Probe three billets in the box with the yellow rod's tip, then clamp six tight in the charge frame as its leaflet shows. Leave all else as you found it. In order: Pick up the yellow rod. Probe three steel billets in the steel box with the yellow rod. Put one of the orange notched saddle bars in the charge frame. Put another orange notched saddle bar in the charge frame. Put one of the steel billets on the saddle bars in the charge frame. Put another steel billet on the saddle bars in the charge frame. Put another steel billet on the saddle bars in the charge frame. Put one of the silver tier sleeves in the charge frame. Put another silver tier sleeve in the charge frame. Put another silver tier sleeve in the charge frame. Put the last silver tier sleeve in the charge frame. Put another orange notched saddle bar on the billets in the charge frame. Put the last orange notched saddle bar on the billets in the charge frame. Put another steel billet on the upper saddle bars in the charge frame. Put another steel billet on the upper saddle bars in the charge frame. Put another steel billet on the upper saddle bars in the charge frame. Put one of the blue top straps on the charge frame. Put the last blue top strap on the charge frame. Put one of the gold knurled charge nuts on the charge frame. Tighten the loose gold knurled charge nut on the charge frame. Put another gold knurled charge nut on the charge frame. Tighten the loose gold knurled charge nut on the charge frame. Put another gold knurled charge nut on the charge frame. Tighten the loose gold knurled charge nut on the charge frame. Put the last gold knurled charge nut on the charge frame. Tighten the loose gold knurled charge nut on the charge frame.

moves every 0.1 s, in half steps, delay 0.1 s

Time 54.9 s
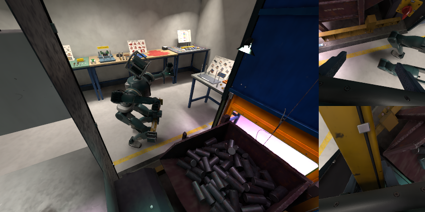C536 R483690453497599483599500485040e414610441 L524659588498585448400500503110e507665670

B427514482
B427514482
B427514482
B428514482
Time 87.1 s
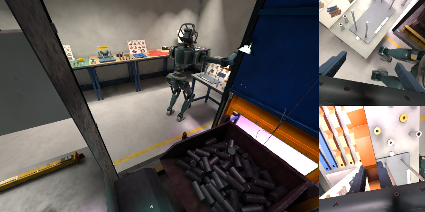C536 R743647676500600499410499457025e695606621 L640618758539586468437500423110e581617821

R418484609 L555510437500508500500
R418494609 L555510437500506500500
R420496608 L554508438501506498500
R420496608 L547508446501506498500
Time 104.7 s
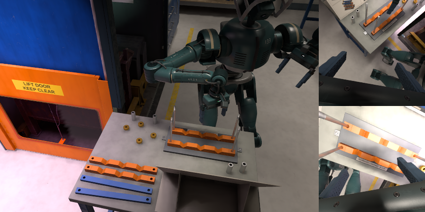C543 R562704455498600493405495470110e495663485 L646668477452585477457500590110e730670504

R513420479496568498500 L598486506500484500500
R513420481494568498500e526440476 L596488506500484500500
R515418481494566498500e523416483 L584490505500486500500
R515416481494566498500e525410489 L568492506500488500500
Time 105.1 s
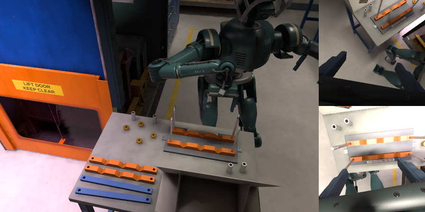C543 R565686451494599491402496519110e500652479 L667665479455585472447500585110e741670523

R513420479496566498500e526412496 L538494502
R511424481496564498500e528414502 L514498501
R511436485496554500500e526430504
R509450489496540500500e522446505
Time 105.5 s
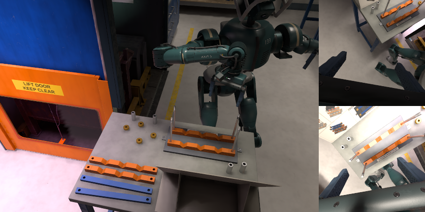C543 R568669447491599491422499562110e506635479 L674664480456585470444500583110e743669529

R504472492498522500500e512470505
hold
hold
hold
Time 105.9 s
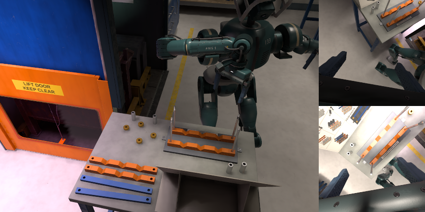C543 R569664446490599491431500573110e507631480 L674664480456585470444500583110e743669529

hold
hold
L498500498
hold
L500502498
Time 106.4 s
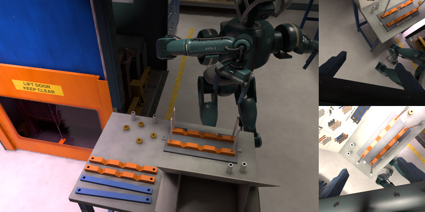C543 R569664446490599491431500572110e507631480 L673664479456585470444500583110e743669528

hold
L500500500
hold
B498499499
B492496496
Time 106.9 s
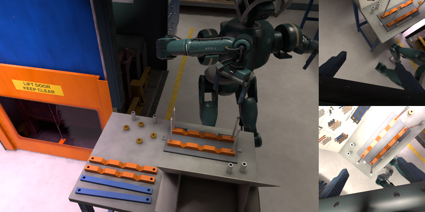C543 R568664446490599491431500573110e507631480 L673665479456585470444500583110e742669528

B484493492
B476489488
B468486485
B461483481
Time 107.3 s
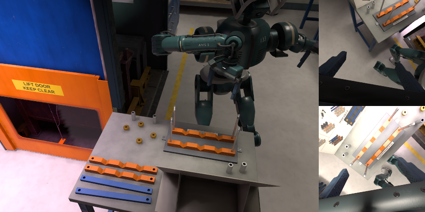C543 R559664456489599491434500575110e499631492 L665665486455585472446500584110e736669533

B454480478
B449478475
B444476473
B440474470
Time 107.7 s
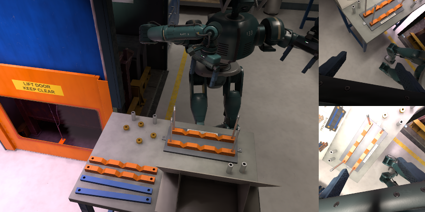C543 R543664477489599492438500579110e488631512 L651665500453585474452500588110e726669540

B437473469
B436473469
B435472468
B435472468
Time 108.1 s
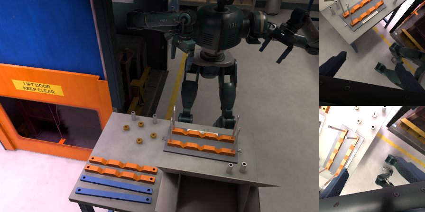C543 R519664513488599493447500585110e465631558 L628665524451585479461500592110e705669559

B436473469
B439474470
B443476472
B448477474
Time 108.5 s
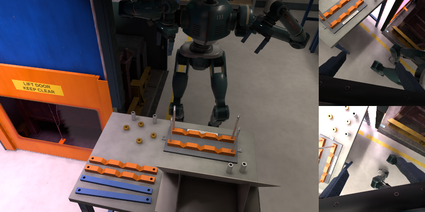C543 R501664546488599494455500589110e452631596 L611664548449585484470500595110e691669575

B454480477
B459482480
B467486484
B475489488
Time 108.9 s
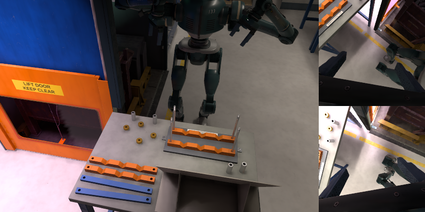C543 R490664569487599494460500592110e444631621 L600664565449585487475500597110e682669586

B482492491
B490495495
B498497495
B504495489
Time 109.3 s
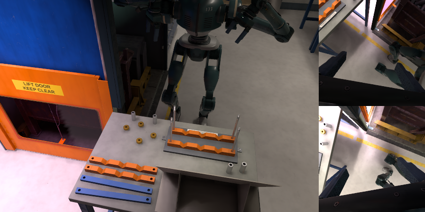C543 R487664576487599495462500592110e442631629 L597664569448585488477500597110e679669590

B508490477
B510485463
B513479451
B515475442
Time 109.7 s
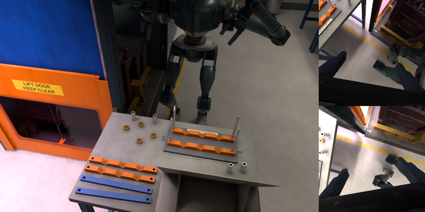C543 R473664581487599496471500596110e433631639 L581664563447585493487500599110e665669576

B517471434
B519469427
B520467424
B520467423
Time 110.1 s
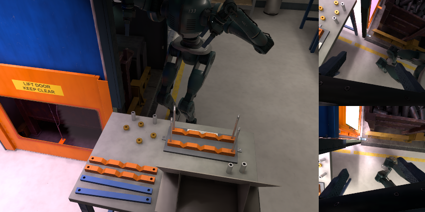C543 R447664595486599499489500599110e421631656 L551664558447585503505500600110e640669558

B520466422
B519468425
B518470431
B516474438
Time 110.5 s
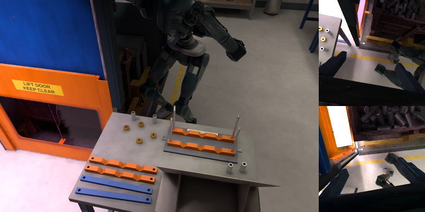C543 R419664619487599502512500599110e407631684 L512665560449585515528500596110e599669539

B514477446
B511482456
B509487468
B505493482
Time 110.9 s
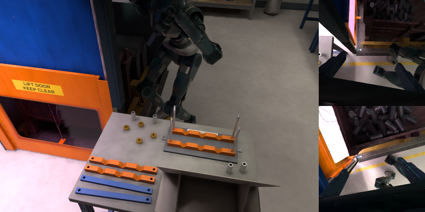C543 R404664640487599504527500596110e402631709 L486664566452585522542500591110e563669532

hold
hold
hold
R500500500
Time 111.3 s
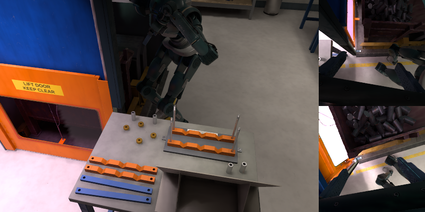C543 R403664641487599504528500596110e402631711 L485664567452585523543500590110e561669531

hold
hold
hold
R500504500 L500504500
R500514500e500514500 L500512500e500514500
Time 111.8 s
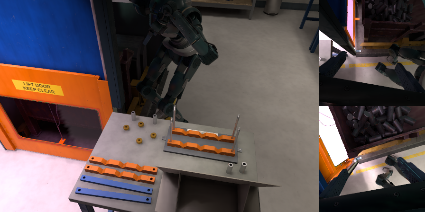C543 R403665641487599504528500596110e402631711 L484665567452585523543500590110e562669531

R500526500e500526500 L500524500e498526500
R500536500e500536500 L500536500e500538500
R500544500e500542500 L500546500e506540502
R500552500e498548502 L500554500e508546502
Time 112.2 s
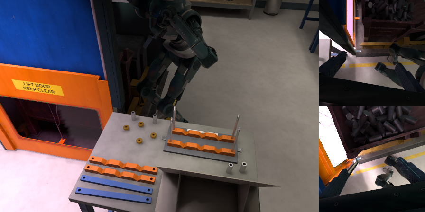C543 R403672641487599504528500596110e401638711 L484672567452585523543500590110e562676531

R500548500e500544500 L500548500e504544502
R500546500e500544500 L500544500e502542500
R500542500e500544500 L500542500e500542500
R500542500e500542500 L500542500e500544500
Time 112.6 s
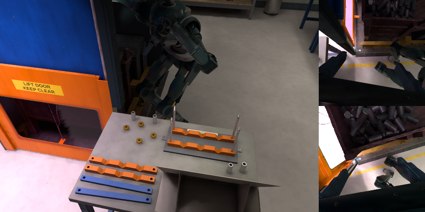C543 R403682641487599504528500596110e401648711 L484682567452585523543500590110e563685532

R500540500e500540500 L500540500e498542500
R500538500e500538500 L500538500e498540500
R500536500e500538500 L500536500e498538500
R500538500e500538500 L500538500e500538500
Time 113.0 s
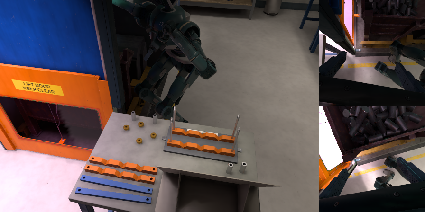C543 R403691641487599504528500596110e401656711 L484691567452585523543500590110e563694532

R500538500e500538500 L500538500e500538500
R500538500e500538500 L500540500e500538500
R500538500e500538500 L500538500e500538500
R500536500e500538500 L500538500e500538500
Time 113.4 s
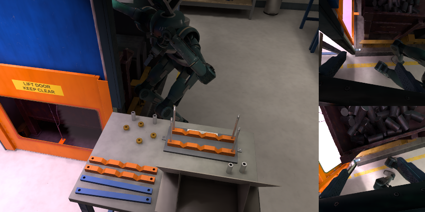C543 R403699641487599504528500596110e401664711 L484699567452585523543500590110e563702532

R500536500e500538500 L500536500e498538500
R500538500e500538500 L500536500e498538500
R500538500e500538500 L500538500e500538500
R500532500e502536498 L500532500e496536498
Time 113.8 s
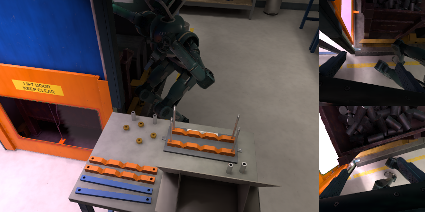C543 R403707641487599504528500596110e401672711 L484707567452585523543500590110e563710532

R500522500e502530498 L500522500e490532497
R500510500 L500510500
hold
hold
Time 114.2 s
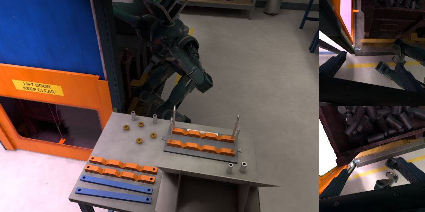C543 R403709641487599504528500596110e402676711 L484710567452585523543500590110e561714531

hold
hold
R478524497498518496500
R456546491496534494500
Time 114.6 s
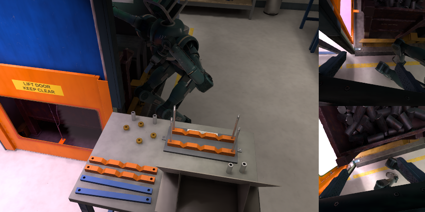C543 R402711641488599504533500595110e401677711 L484710567452585523543500590110e561714531

R441562488494546492500
R439564486494550492500
R437564486493550492500
R441562486492546494500
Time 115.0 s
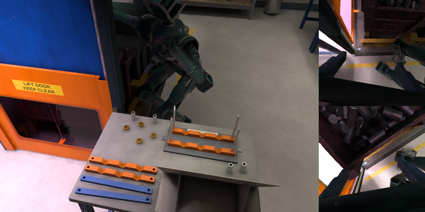C543 R389724637496600503563500577110e399683710 L484710567452585523543500590110e561714531

R451552489494540494500
R462540492496530496500
R478520495498516498500
hold
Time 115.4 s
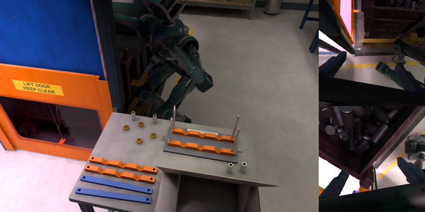C543 R381732636500600500579500562110e398687709 L484710567452585523543500590110e561714531

hold
hold
R500500500
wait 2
R500500498
hold
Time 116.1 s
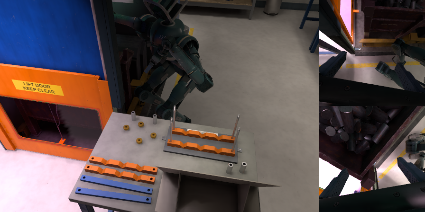C543 R380733635500600500579500561110e397687708 L484710567452585523543500590110e561714531

hold
hold
R490532529504496498470e503508520
R478564561510492497500e504522538
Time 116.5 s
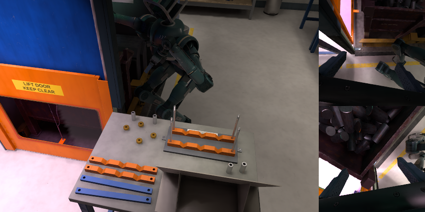C543 R380735637500600501578499562107e398688709 L484710567452585523543500590110e561714531

R471586580514490495500e503532542
R471592586514488493500
R468596590514486493500
R466594590516486495500
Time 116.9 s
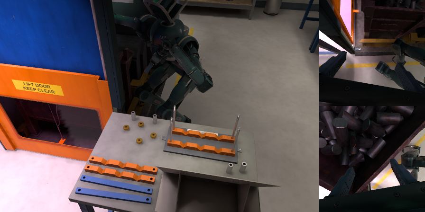C543 R374751653504599510573490567080e398693716 L484710567452585523543500590110e561715531

R468594590516488495500
R468594590516488493500
R466594592516486493500e505526516
R466594590514486495500e503522510
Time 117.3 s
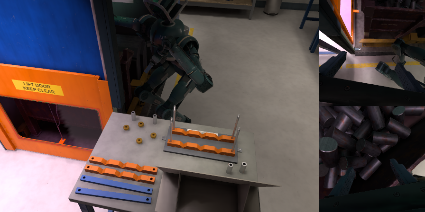C543 R366774674508597524565477573080e400702723 L484710567452585523543500590110e561715531

R469592588514488495500
R468594590516488495500
R469592588516486495500
R469588586514488495500
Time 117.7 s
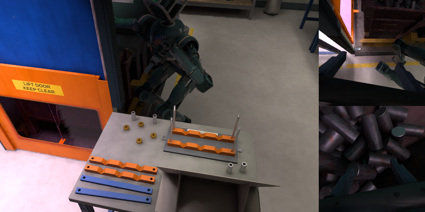C543 R359794693509593536557466575080e399709723 L484710567452585523543500590110e561715531

R474572571512490497500
R481556555510492497500
R488530529
R496510508500498500500
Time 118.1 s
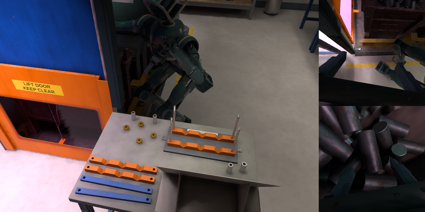C543 R354807705510590542551459575080e399716719 L484710567452585523543500590110e561715531

hold
hold
R497512512488504495492
R495526524477508491500
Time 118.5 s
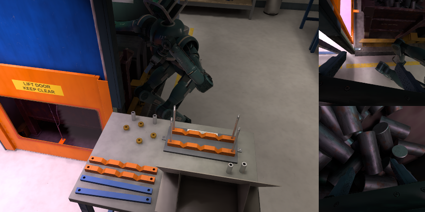C543 R354808705511591539551461577078e399716720 L484710567452585523543500590110e561715531

R492534530471512488500
R492534528473512488500
R499542524480508493500
R505550516490502497500
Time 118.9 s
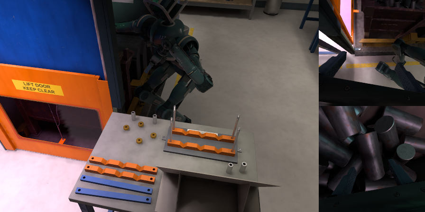C543 R353816711521596520554471579072e401722721 L484710567452585523543500590110e561715531

R509546511496500498500
R507536508
R506528506
R506526504e503510490
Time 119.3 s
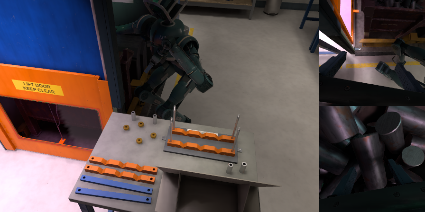C543 R354824713522596518554472579072e401728719 L484710567452585523543500590110e561715531

R508526506e501510490
R506526504
R506526506
R506524504
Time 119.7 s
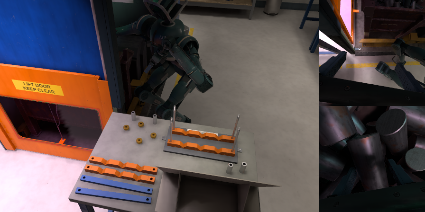C543 R355829714522596519554472579072e402731716 L484710567452585523543500590110e561715531

R504516502
hold
hold
R500500500500500500460
R500500500500500500460
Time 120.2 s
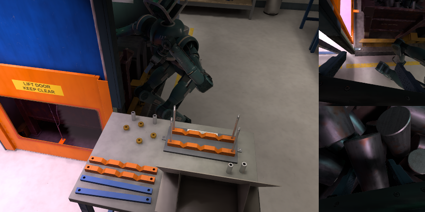C543 R356831714522596519554472579072e402732716 L484710567452585523543500590110e561715531

R500500500500500500460
R502500502502500500460
R502500502502500500490
R502500502500500500490
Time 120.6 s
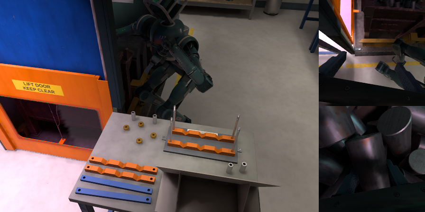C543 R356831714521596518554473579061e402732716 L484710567452585523543500590110e561715531

R502500502500500500490
hold
hold
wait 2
R502492502
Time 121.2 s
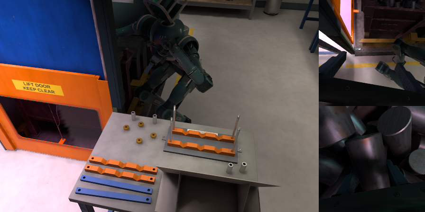C543 R356832714521596518554473580061e402732716 L484710567452585523543500590110e561715531

R502482502
R502472502
R500462500
R494452496
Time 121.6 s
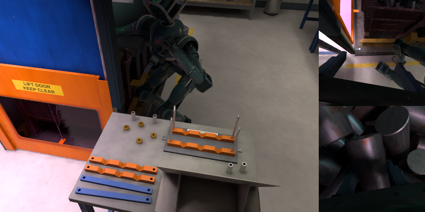C543 R357831715521596519554473580061e402730719 L484710567452585523543500590110e561715531

R494446496
R494446496
R492430496
R492430496
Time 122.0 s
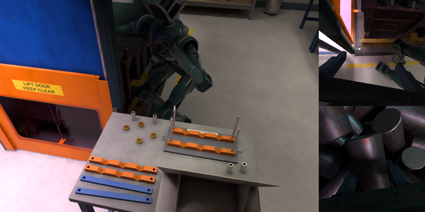C543 R357824714522596518554472580061e402725723 L484710567452585523543500590110e561715531

R492436498
R496444498
R496438498
R496438498
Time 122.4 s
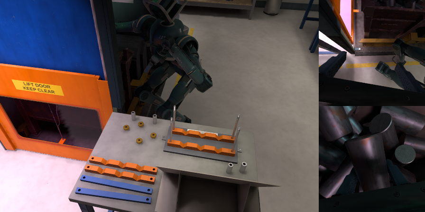C543 R356815715522596518554473580061e403719727 L484710567452585523543500590110e561715531

R496446496e501472514
R498462496e498480506
R498472496
hold
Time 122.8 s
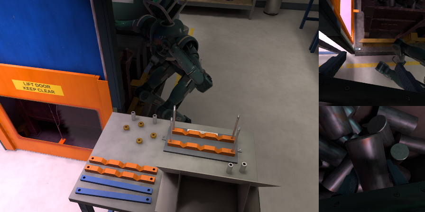C543 R356811714522596518554473579061e403717729 L484710567452585523543500590110e561715531

hold
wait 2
R498474496502500500500
hold
R496474496
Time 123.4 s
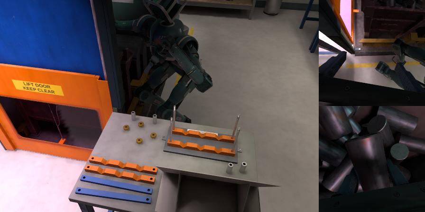C543 R356810714521596519554472579061e403716729 L484710567452585523543500590110e561715531

hold
hold
R502470494502496500500
R507460490502490500500
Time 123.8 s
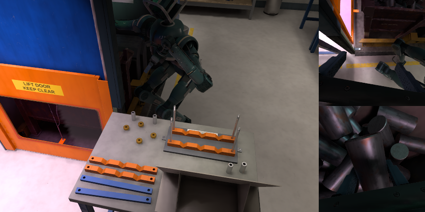C543 R356810714521596519553472580061e403716729 L484710567452585523543500590110e561715531

R509446483502484500500
R511436477504480498500
R518424469504474498500
R522416465506468500500
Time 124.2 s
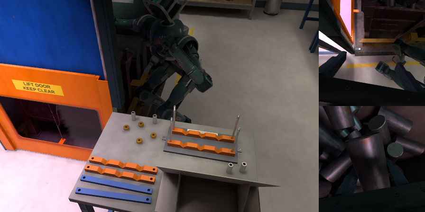C543 R359801710519595525540470586061e404712733 L484710567452585523543500590110e561715531

R527406460506466500500
R529400452506464498500
R533396444506466500500
R538394442506468500500e504476508
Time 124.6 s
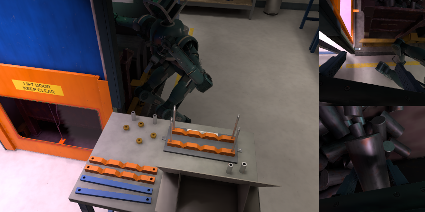C543 R366785702510594533517466592061e407707737 L484710567452585523543500590110e561715531

R542394438504470500500e502474498
R542398438504472500500e496476494
R546400435504472502500e491476483
R546402433506474502500e485476475
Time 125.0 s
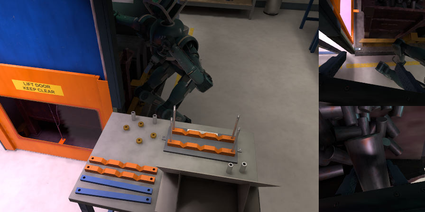C543 R375768690502593537497463593061e406703737 L484710567452585523543500590110e561715531

R548404431504476502500e482474467
R548406429504476502500e480472463
R551410427504476500500e477468451
R553412425504476502500e477458443
